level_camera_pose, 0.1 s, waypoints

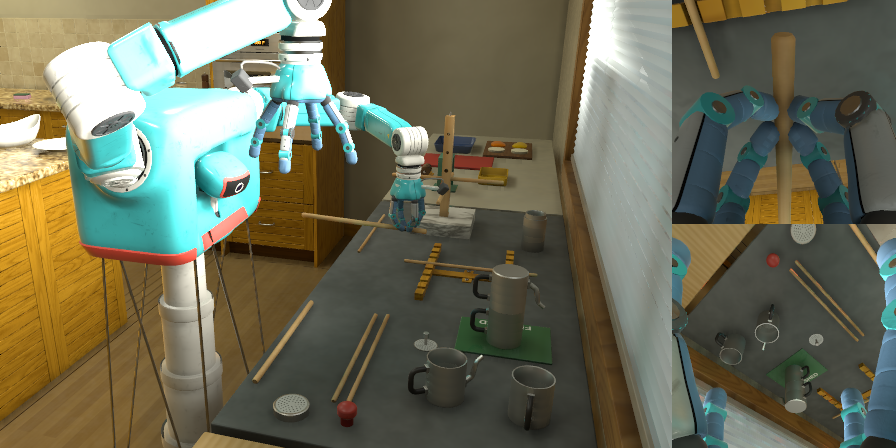R -48 201 879, 0 100 0, 27 0 96, 126, tips 0 -73 123, 72 0 123, 0 72 123, -72 0 123. L 176 520 1466, 0 100 -2, 36 -2 -93, 11, tips 0 12 121, 13 0 121, 0 -13 121, -12 0 121. Base. Camera 664, 0 33 94, 100 0 0
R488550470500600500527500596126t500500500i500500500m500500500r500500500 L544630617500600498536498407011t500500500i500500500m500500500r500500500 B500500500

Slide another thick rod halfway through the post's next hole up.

L549626621501600498495498400000t500479486i470500476m500530477r530500476
